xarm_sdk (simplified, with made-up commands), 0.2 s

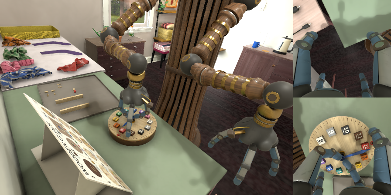R 644 -41 71, 0 0 -100, 39 -92 0, 10, tips 0 -14 162, 115 0 177, 1 15 162, -116 0 177. L 629 439 106, 0 0 -100, 0 -100 0, 195, tips 0 110 179, 110 0 179, 0 -110 179, -110 0 179. Base. Camera 1187 285 603, -76 -37 -54, -50 86 10
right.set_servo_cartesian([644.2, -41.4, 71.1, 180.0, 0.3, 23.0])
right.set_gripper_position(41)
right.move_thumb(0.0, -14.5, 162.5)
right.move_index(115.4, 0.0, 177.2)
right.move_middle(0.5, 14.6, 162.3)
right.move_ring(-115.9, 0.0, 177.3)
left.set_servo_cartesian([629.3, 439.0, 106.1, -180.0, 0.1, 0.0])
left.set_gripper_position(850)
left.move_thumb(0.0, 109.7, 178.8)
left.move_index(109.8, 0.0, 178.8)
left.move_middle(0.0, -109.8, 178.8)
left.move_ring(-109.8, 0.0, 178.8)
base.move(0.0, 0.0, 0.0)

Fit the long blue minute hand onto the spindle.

right.set_servo_cartesian([643.9, -41.8, 69.3, 180.0, 0.3, 23.0])
right.set_gripper_position(0)
right.move_thumb(0.0, -6.6, 157.7)
right.move_index(115.1, 0.0, 177.4)
right.move_middle(0.4, 3.6, 154.5)
right.move_ring(-115.5, 0.0, 177.4)
left.set_servo_cartesian([629.2, 438.9, 106.2, -179.9, 0.1, 0.0])
base.move(0.0, 0.1, 0.0)
